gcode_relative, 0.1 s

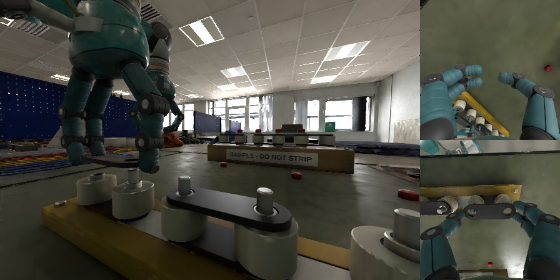R 346 114 80, 0 1 -100, 39 92 1, 84, tips 0 -53 145, 12 49 147, -12 48 146. L 562 146 101, 1 1 -100, 51 -86 0, 25, tips 0 21 130, 12 -20 131, -12 -20 131. Base. Camera 185 2 102, 100 3 -5, 3 -100 0

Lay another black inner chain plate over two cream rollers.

T1 G91 G1 X0.1 Y-0.1 Z-2.0 A0.0 B0.0 C0.2 S69.4
T2 G91 G1 X0.0 Y0.0 Z0.0 A0.0 B0.0 C0.0 S24.2
